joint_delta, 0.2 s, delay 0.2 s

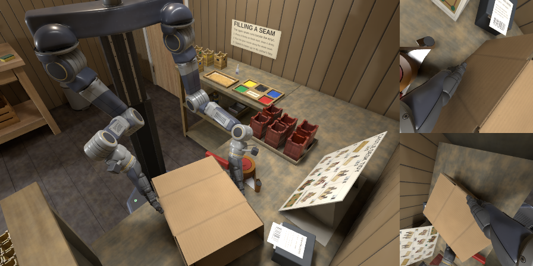R joints -54 31 68 104 8 -98 77, 501 -52 264, 26 92 -30, 36 -38 -85, 29, tips 55 104 74, 26 142 99, 5 154 102, -18 145 97, -40 123 85. L joints 36 15 -29 74 43 -71 67, 515 147 95, 15 -92 -36, -40 -39 83, 28, tips 56 -104 75, 27 -141 100, 6 -153 102, -16 -144 99, -40 -121 87. Torso joints 743. Base. Camera 925 -156 862, -65 34 -67, 49 87 -3

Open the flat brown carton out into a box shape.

R472489501487498533518501t500500500i500503496m500499501r501500501l500500500 L477487490515486517531501i500498497m497497496r498496494l500499498 B500500500
